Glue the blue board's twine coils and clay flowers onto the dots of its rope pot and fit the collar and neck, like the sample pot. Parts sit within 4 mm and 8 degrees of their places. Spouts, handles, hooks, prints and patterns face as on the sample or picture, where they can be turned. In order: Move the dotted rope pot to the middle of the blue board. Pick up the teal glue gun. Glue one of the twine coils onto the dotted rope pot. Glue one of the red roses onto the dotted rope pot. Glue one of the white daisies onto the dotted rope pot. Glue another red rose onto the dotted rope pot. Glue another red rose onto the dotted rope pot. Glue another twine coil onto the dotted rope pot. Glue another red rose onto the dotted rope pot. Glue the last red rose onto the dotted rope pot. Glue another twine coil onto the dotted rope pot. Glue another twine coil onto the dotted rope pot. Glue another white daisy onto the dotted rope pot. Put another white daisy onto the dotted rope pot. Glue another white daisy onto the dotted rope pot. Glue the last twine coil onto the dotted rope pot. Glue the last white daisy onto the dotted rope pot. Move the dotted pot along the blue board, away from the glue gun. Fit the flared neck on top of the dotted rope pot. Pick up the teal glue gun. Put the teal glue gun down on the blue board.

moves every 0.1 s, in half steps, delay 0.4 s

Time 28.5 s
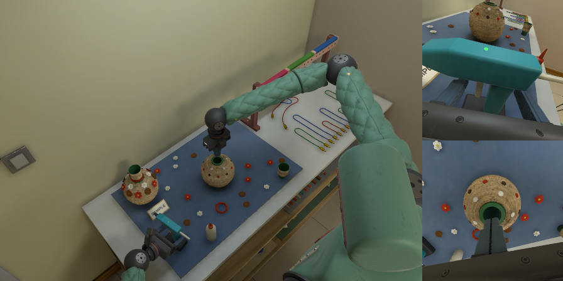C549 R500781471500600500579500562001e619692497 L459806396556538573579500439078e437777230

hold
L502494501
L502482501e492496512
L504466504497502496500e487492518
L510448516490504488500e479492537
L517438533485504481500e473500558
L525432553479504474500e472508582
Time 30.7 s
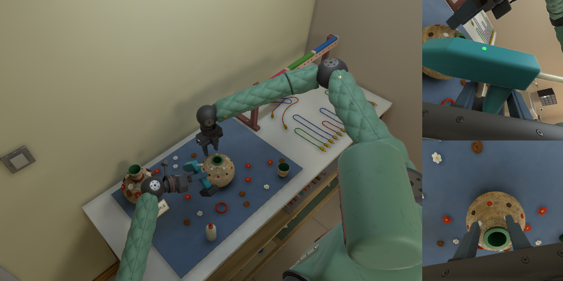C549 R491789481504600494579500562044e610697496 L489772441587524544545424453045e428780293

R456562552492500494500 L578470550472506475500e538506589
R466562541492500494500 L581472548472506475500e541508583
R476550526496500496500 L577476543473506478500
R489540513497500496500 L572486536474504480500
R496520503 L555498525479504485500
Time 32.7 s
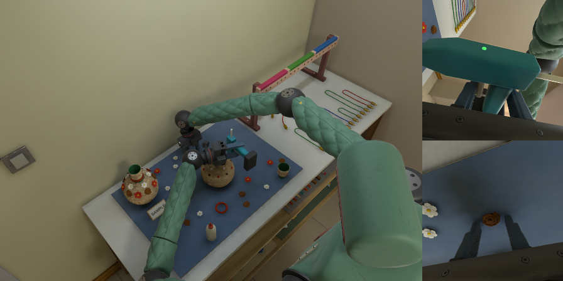C549 R471825505516596479579500562041e576722486 L528769469596500526500400499045e447787332

R499496497500500500497 L499496497501500498490
hold
R499496497500500500497
hold
R502494496 L499496497500500500510
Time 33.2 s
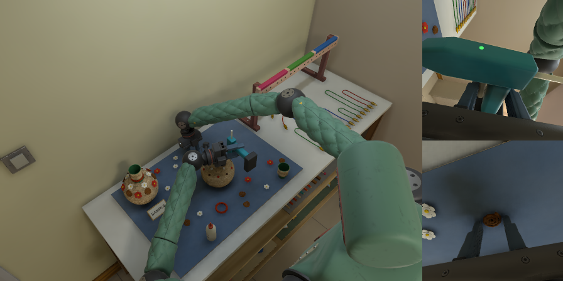C549 R471826505516597479579500562035e576722486 L528770469596500526500400499040e447787332

R504484497 L499496497500500500506
R506470496498502504500
R513454493494504513496
R525444490490506520509 L502494496
R539440484485508526500 L501484494500500500495
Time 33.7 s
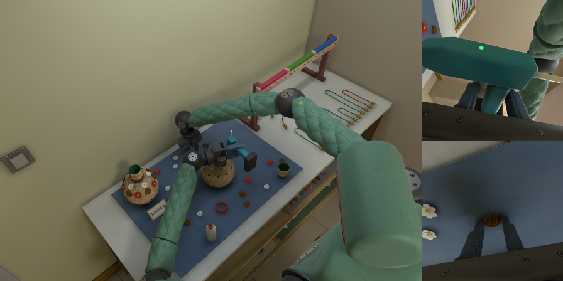C549 R471825505516597479579501562031e576722486 L528770469596499526500400498047e448788332

R551440479483510529500e601500526 L499472488
R559446476482510531500e610504522 L495462475
R562448475482510531509 L490458457
R565456472482510531509 L481464439
R568458471482510531509 L479470427e470496449
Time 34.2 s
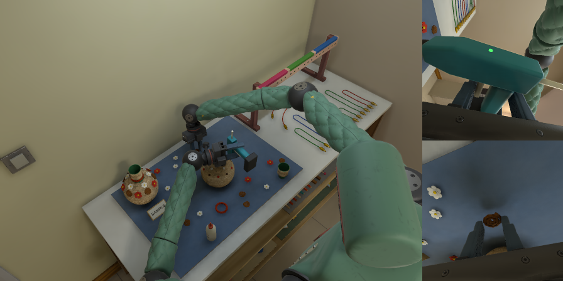C549 R476815504503596473580514558031e592718491 L528769469596499526500400498045e447787332

R569464470480510530509 L480478425
R569466470480510530509 L485482432
R573472470481510533509 L487486446
R574474468481510533509 L491490460
R572476467482510531509e603522473 L496494478
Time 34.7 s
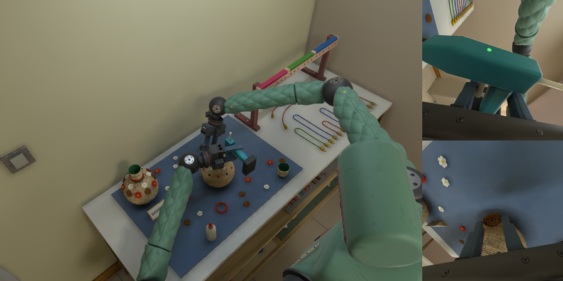C549 R490804498477589461577541548031e626719495 L525761459596500527500400498046e441785322

R568478463483510529509e595518472
R558482460484508528509e582524470
R546490458485506526509e565524472
R530494462487506521509e539524479
R516498468490504515509
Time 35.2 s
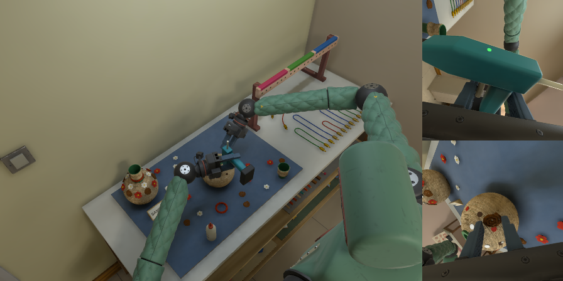C549 R510796490448570451564570532031e658723490 L522758446596499527500400498046e436785312

R505500480496502507509
R502498492498500504509
R499496497500500500509
R500496496500500500509
R500496496500500500509
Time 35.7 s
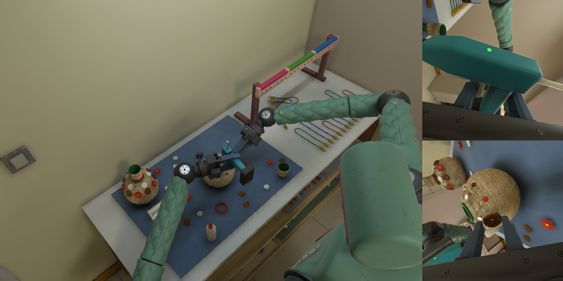C549 R520794481433552447550584519031e676727484 L522758446596499526500400498046e436785312

R501496498500500500509
R501496498500500500509
R499496497500500500509
R497496496500500500509
R496496496501500498509 L498496495
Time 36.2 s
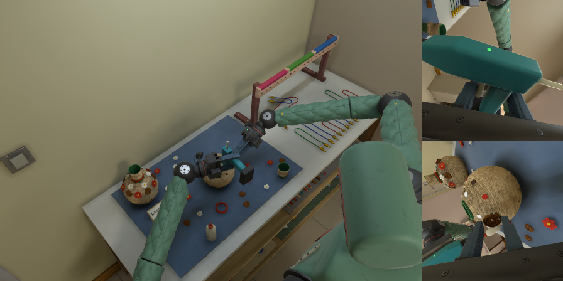C549 R521794481432550447549585518031e677728483 L522758446596499526500400498046e436785312

R496496494501500498509
R498496495500500500509
R501496498502500501509
R501496498502500501509
R499496497500500500509
R499496497500500500509
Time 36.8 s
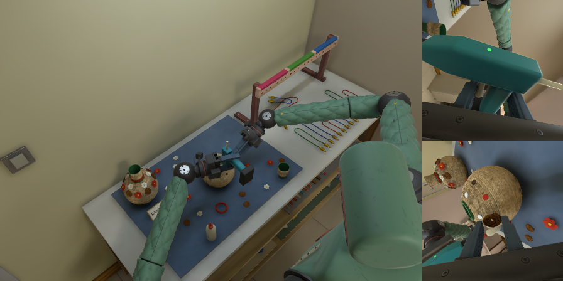C549 R520794480432551447550585518031e676728483 L522758445596499526500400498046e436785311

R501496498500500500509
R502496496500500500509
R500498496500500500509
R499498497500500500509
R496502487500500500509
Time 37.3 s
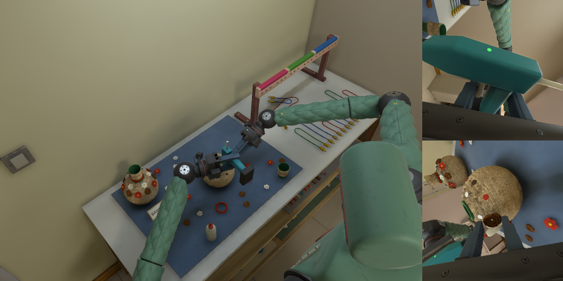C549 R520794480432551447549585518031e676728483 L522758445596499526500400498046e436785311

R490506470500500500509
R485510463500500500509
R483510476500500500509
R484510487500500500509
R486508493500500500509
R489504495502500501509
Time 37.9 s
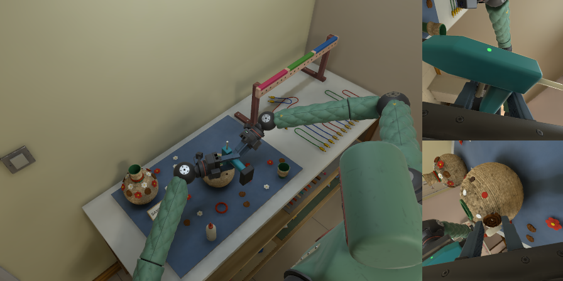C549 R519795477432550447549585518031e676729483 L522758445596499526500400498046e436785311

R496500496503500499510
R497498496501500498505
hold
hold
hold
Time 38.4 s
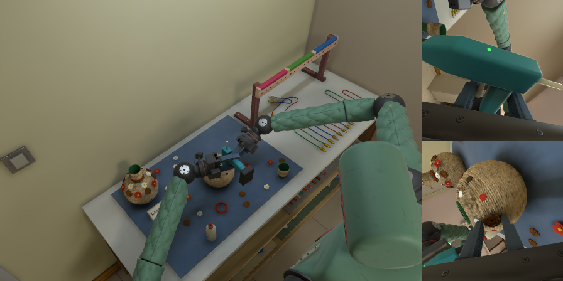C549 R516798475432550447549585518031e672731484 L522758445596499526500400498046e436785312

R500496496
R500494496
hold
R499494497
hold
R501496498
hold
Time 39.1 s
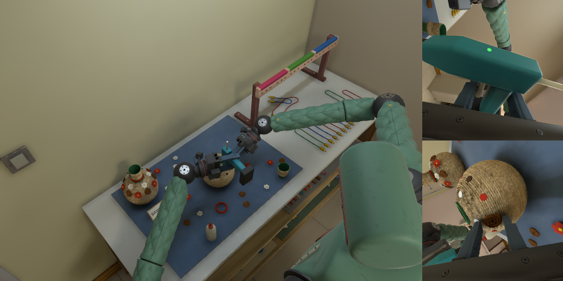C549 R515798475432551447550585518036e672731484 L522758445596499526500400498046e436785311

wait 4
R501498498
hold
hold
R500498496
hold
R504496497
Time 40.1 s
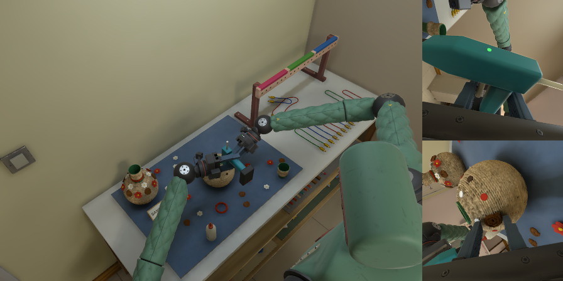C549 R516798475432551447549585518036e672731484 L522758445596499526500400498046e436785311

R509494500
R514490503e500498500
R516486504e504494500
R518484504e502492501
R517486502498502495500
R520486501496502487500 L499496497
R522488500495504479500
R527492496492506471500
